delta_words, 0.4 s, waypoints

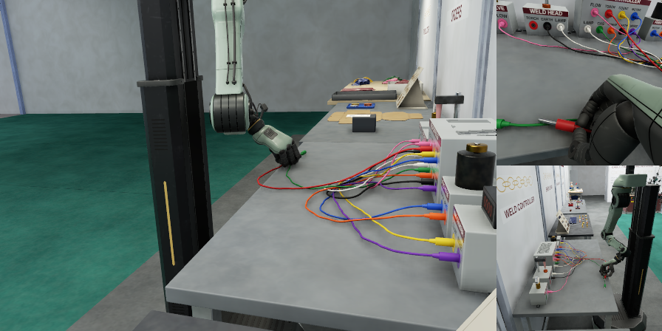R 126 366 1394, 31 89 34, 68 4 -73, 0, tips 22 46 128, 25 66 130, 8 52 88, -13 49 78. Base. Camera 364, -1 25 97, 100 5 0

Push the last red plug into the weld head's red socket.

R right 6 up 19 away 1 cw 1t500506497i501493497m500499495r500500495 B500500500
